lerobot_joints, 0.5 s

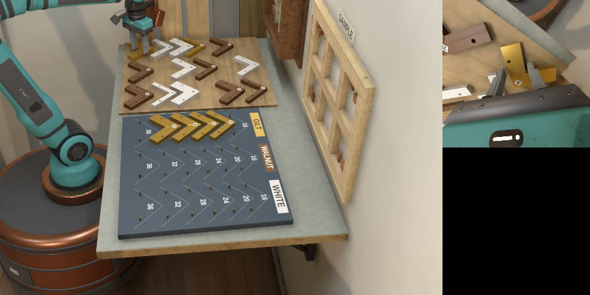R joints -24 -26 126 0 80 -13, 359 135 37, 0 0 -100, -61 79 0, 46. Camera 254 -1600 946, 18 76 -62, 97 -23 0
{"j1.pos": -24.5, "j2.pos": -26.1, "j3.pos": 126.3, "j4.pos": 0.0, "j5.pos": 79.8, "j6.pos": -12.9, "grip.pos": 42}

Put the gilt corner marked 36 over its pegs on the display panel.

{"j1.pos": -24.4, "j2.pos": -25.9, "j3.pos": 127.5, "j4.pos": 0.0, "j5.pos": 78.5, "j6.pos": -12.9, "grip.pos": 42}
